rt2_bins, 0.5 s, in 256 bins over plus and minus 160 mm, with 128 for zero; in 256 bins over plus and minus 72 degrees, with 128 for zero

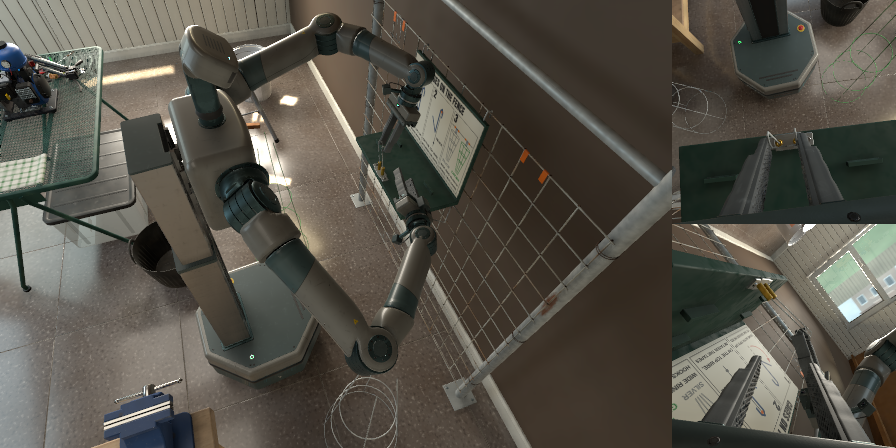R 565 -162 1079, 32 95 -6, -64 26 73, 55. L 583 -4 1082, -32 2 -95, 7 100 -1, 32. Base. Camera 17 -855 1959, 25 55 -80, 92 -40 1

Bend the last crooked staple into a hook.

0 128 128 128 128 128 128 145 105 130 123 125 94 129 212 128 128 128
